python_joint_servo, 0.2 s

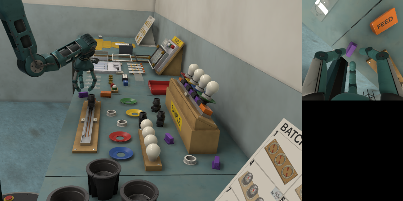R joints -46 9 103 38 -97 117, 284 313 850, 0 0 -100, 49 -87 0, 40, tips 0 -28 152, 25 14 153, -24 14 152. Torso joints 711. Base. Camera 630 -1074 1318, -1 94 -34, 100 4 7
arm.servo_j([-0.809, 0.166, 1.791, 0.670, -1.685, 2.042])
arm.gripper.move(0.040)
arm.move_thumb(0.000, -0.028, 0.152)
arm.move_index(0.025, 0.014, 0.153)
arm.move_middle(-0.024, 0.014, 0.152)
torso.move(0.711)
base.move(0.000, 0.000, 0.000)

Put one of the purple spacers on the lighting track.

arm.servo_j([-0.811, 0.153, 1.773, 0.662, -1.657, 2.019])
arm.move_middle(-0.025, 0.014, 0.152)
